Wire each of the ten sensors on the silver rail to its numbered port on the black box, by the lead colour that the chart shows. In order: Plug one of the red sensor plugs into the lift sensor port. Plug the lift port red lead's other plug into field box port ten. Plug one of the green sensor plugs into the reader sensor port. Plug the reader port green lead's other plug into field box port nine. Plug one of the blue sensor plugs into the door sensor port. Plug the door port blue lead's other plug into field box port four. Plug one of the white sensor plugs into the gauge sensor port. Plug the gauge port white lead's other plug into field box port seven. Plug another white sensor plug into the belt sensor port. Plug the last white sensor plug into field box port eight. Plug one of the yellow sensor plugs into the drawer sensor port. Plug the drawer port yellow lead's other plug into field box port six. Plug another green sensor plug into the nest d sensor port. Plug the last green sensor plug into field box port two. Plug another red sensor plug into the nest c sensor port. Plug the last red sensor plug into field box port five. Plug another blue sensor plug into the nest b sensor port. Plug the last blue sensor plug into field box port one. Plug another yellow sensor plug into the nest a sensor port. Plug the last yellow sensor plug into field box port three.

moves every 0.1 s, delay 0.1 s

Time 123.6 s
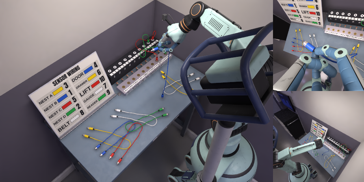C554 R528707463441581507572547551013t500528601i503497639m489498643e601652379

R495549524517493482500
R495546529517493482500
R494544534518493483500
R493542537518493483500
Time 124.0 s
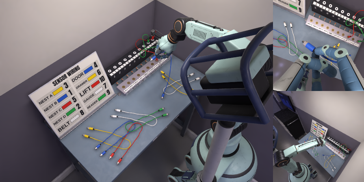C554 R526729474462589524573512568013t500528601i503497639m489498643e596652388

R493540539518493483500
R493539541518493483500
R493540542518493483500
R493540541518494483500
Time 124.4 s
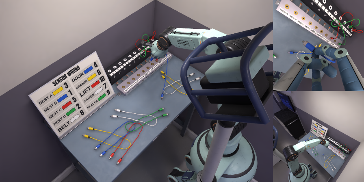C554 R524747491481587545562475574013t500528601i503497639m489498643e585656402

R494542538518494483500
R495544535518493483500
R495545531518493484500
R495544526517494485500
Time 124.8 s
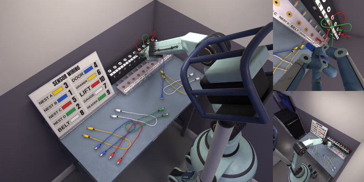C554 R521766508497576565543443570013t500528601i503497639m489498643e570666417

R496540522515495487500
R497534519513495489500
R499529515512496490500
R500523511511497492500
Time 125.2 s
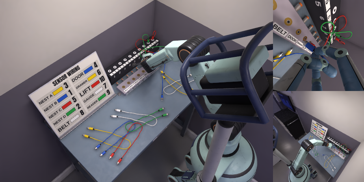C554 R519782517503563578525424560013t500527601i503497639m489498643e557680428

R500514507507498495500
R500508504
R501503502502500500500
R501501501
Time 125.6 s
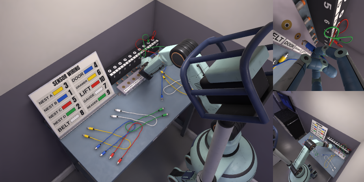C554 R518790521506552585514415551013t500528601i503497639m489498643e552687432

hold
hold
hold
hold
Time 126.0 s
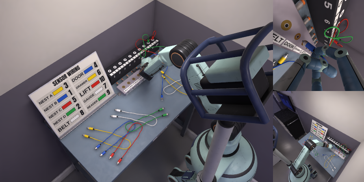C554 R518791521506551586515415550013t500528601i503497639m489498643e552688432

hold
hold
R499504501499500500500
R499508501
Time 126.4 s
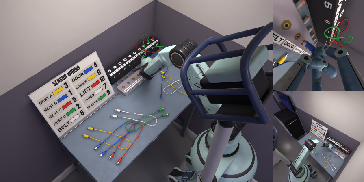C554 R519791521506551586515415550013t500528601i503497639m489498643e552688432

R499508501499500499500
R499506500
R499504500
hold
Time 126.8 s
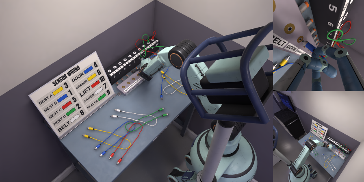C554 R518794522506553585514415551013t500528601i503497639m489498643e550690433

hold
hold
hold
hold
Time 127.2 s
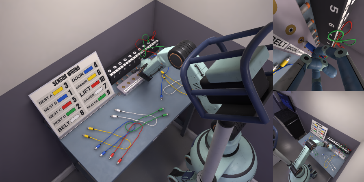C554 R518794522506553585514415551013t500527601i503497639m489498643e550690433

hold
hold
R501502499
R501503499499500500500
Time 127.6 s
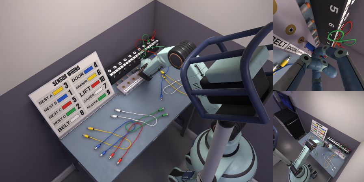C554 R518794522506553585514415551013t500528601i503497639m489498643e550690433

R500504500
R500504500
R500504500
R500505499
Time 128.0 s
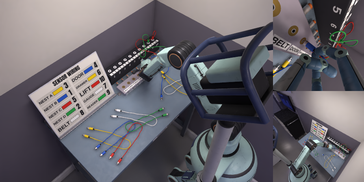C554 R518796522506553584514416552012t500527601i503498639m489498643e550691434

R500508499
R500510499
R500511499
R500512499
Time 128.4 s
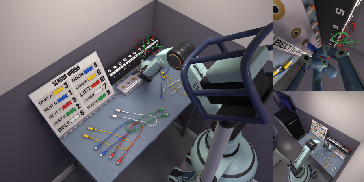C554 R518797521506553585514415552012t500528601i503501640m489501643e549692434

R500514499i484492487m516494491
R500514499
R500514499t500501501i484491487
R501516499t500501502
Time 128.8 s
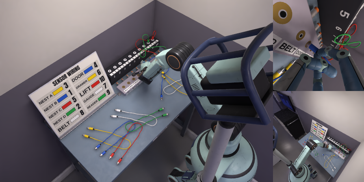C554 R518800520506552585514415551015t500528601i503505640m488504644e548694435

R501514500m517491490
hold
R501508502
R501504503
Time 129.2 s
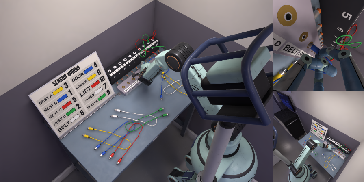C554 R518801520506552585514415551018t500528603i504508641m489507645e547695435

R501498504
R501494504
R500494503
R500495501t500500499
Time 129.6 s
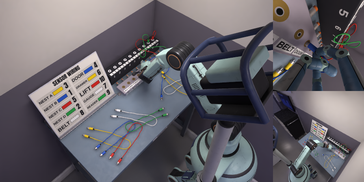C554 R518798521506553584514416552013t500529603i504499640m489499643e549693435

Ri483497488
R500498500i483499489m517499491
Rt500500501m518499491
Ri484499489m518498490
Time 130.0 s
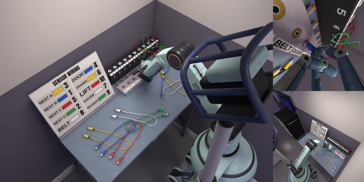C554 R518798522506553584514416552014t500529602i503497639m488496643e549692434

Rt500499499
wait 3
Ri505503504m502502498
Ri513507505m492505499
Rt500501501
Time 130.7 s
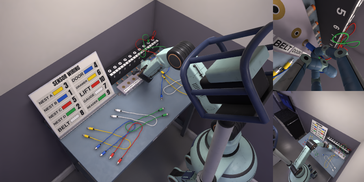C554 R518798522506553584514416552013t500528601i503497639m488496643e549692434

Ri512507504m491504500
Ri506506503m495507504
Ri502504502m501507504
Rt500499499i499503502m504506504
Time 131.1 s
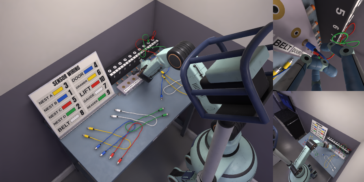C554 R518797521506553584514416552028t500529602i516505645m480501642e549692434

Rt500499498m504503502
hold
Ri499500500m502501501
Rt500500501
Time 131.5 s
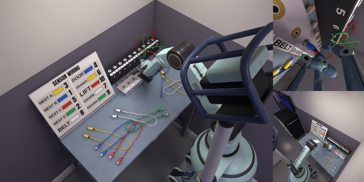C554 R518797521506553584514416552027t500528600i516508647m484508646e549692434

hold
hold
Rt500501502
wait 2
R499495488
R499490476499500500500
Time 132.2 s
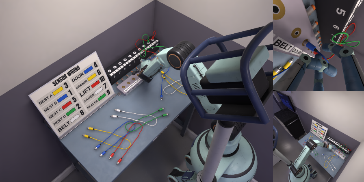C554 R518797521506553584514416552026t500529603i516508647m485508647e549692434

R500486471491499500500
R503487471482499500500
R508490474476499501500
R511493479473498501500
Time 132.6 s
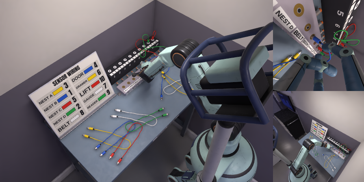C554 R519793510505564577513423563026t500529603i515508647m485509647e553682427

R510495484474497501500
R510497487475497502500
R511499488475498501500
R512499488474498501500
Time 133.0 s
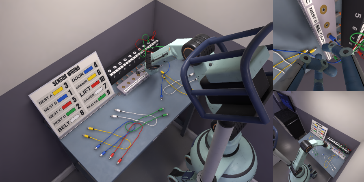C554 R524791501502587548511452587026t500529603i515508647m485509647e563674425

R513501487473498502500
R513502487472497502500
R513504488471497502500
R513505488471497502500
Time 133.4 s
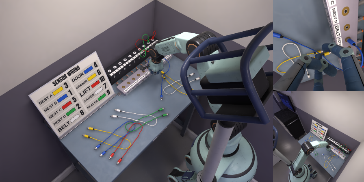C554 R529792494501599512508488599026t500529603i515508647m485509647e567675430

R514507488472498502500
R514509488472498502500
R513511487471497502500
R511514486472497501500
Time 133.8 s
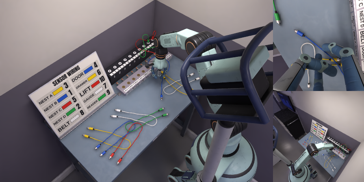C554 R535795487499596471504529596026t500529603i515508647m485509647e568685442

R508517486475498501500
R505518486481499501500
R503517486488499501500
R501514488
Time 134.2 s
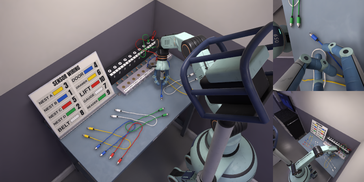C554 R539801480499579439501561579026t500529603i515508647m485509647e568700454

R500510492
hold
hold
hold
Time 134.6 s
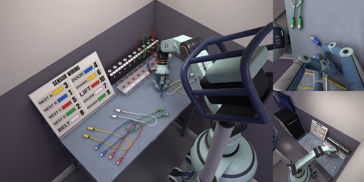C554 R539805477499577436500564577026t500529603i515508647m485509647e567703455

hold
R501503497
R501506494500501499500
R501507492
R501508492
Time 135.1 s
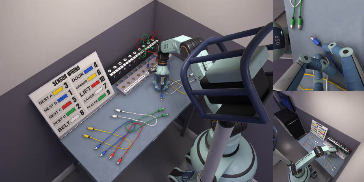C554 R540806476499577436500564577026t500529603i515508647m485509647e567703455

R500508492
R500509492
R500508495
R500507497
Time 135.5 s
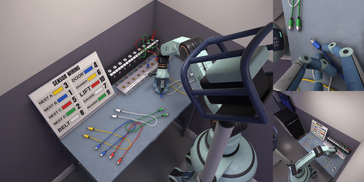C554 R540810472500577436501564577026t500529603i515508647m485509647e566703454

R500507499
R500507499
R500506499i500504502m499504501
Ri501508503m498509502
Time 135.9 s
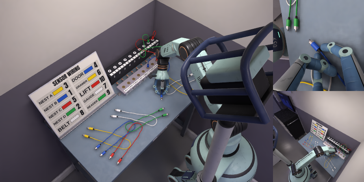C554 R540812471499577436501564577023t500529603i514505645m486505645e566704455

Ri502513504m497514503
Ri503517504m496518504
Ri490505501m511505501
Ri482494489m519495490
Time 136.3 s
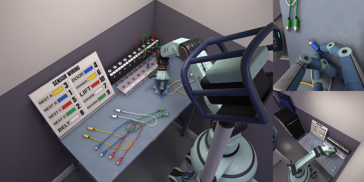C554 R540812471499577436501564577023t500529603i513506645m486506645e566704455

Ri482494489
Rt500499498i489497492m510499493
Ri488500494m509503496
hold
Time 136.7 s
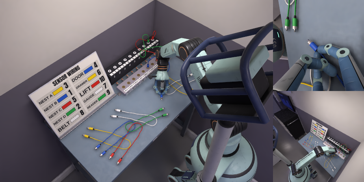C554 R540813471500577436501564577014t500529602i508502642m492502643e566704455

Ri487499494
hold
hold
hold
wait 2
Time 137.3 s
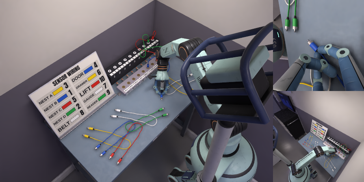C554 R540813471500577436501564577014t500528601i508502643m491503643e565704455

hold
hold
hold
hold
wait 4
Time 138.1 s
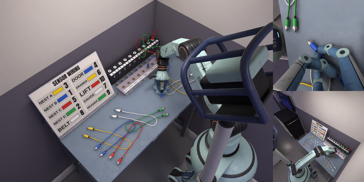C554 R540813471500577436501564577014t500528601i508502643m491503643e565704455

hold
hold
hold
hold
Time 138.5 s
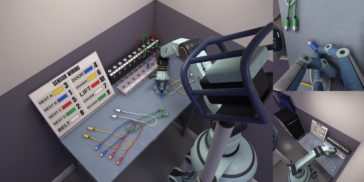C554 R540813471500577436501564577014t500528601i508502643m491503643e565704455

R500487500
R499472501501500500500
R494461505509500501500
R487456511517499501500
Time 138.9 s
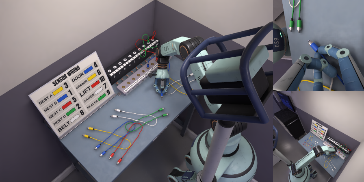C554 R539807471500577437501563577015t500528601i507504643m490504643e566700453

R479457518521499500500
R473462523522499500500
R469467528523498501500
R468471529522498501500
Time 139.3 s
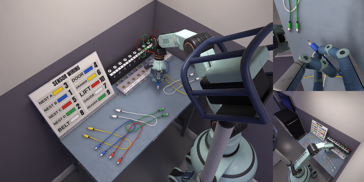C554 R531790479499592462500538592015t500528601i507504643m490504643e567684440

R467473529522499501500
R466475531523499501500
R465477532523499501500
R464480532523499501500
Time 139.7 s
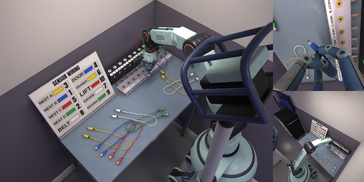C554 R516777493498600494497505600015t500528601i507504643m490504644e564679433

R463482533523499501500
R463485533524499501500
R463489534526498501500
R463493534527498501500
